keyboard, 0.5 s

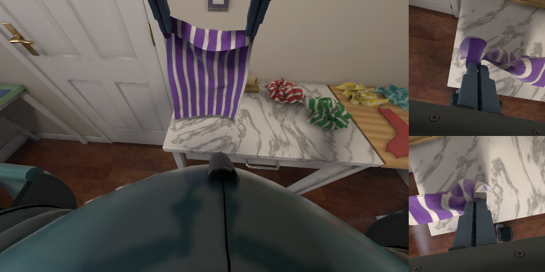R 107 108 374, 4 94 35, 99 0 -10, 2. L -89 106 389, 5 93 36, 99 -1 -11, 2. Base. Head 6 54. Camera 1299, 0 81 58, 100 0 0

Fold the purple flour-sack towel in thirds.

R> a3 r39 s31 i2 L> a4 r39 s31 i2
